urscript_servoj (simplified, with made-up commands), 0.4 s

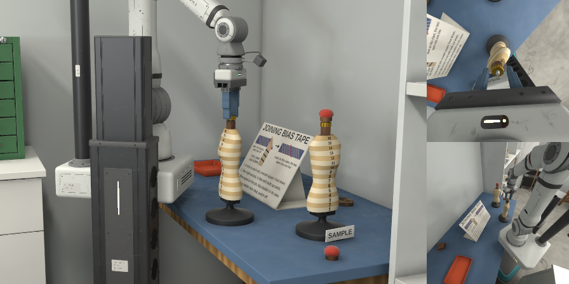R joints 117 -7 132 0 56 167, -81 -279 296, 0 0 -100, -97 25 0, 40. Torso joints 486. Base. Camera -1707 -550 495, 97 19 -17, 19 -98 1
servoj([2.0406, -0.1302, 2.3011, 0.0014, 0.9691, 2.9199])
rq_move(163)
set_torso([0.486])
set_base([0.000, 0.000, 0.0000])

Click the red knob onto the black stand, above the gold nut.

servoj([2.0395, -0.0998, 2.2425, 0.0005, 0.9978, 2.8855])
set_base([0.000, 0.000, -0.0004])
